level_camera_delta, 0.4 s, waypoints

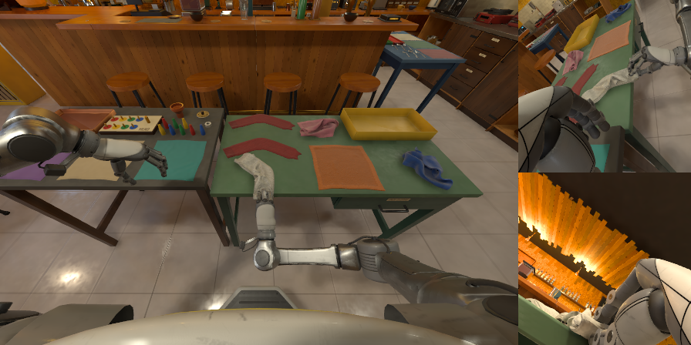R 11 597 382, 0 34 94, 0 -94 34, 3, tips 16 37 136, 26 54 135, 7 57 137, -11 52 131. L -341 415 330, 0 100 0, -87 0 -50, 69, tips 12 -8 134, 25 -94 135, 7 -93 135, -11 -94 131. Base. Head 0 50. Camera 1415, 0 77 64, 100 0 0

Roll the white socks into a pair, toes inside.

R499487503469499500497t503523492i497489495m498492496r500499500 L500500500500500500501t500500500i500500500m500500500r500500500 B500500500
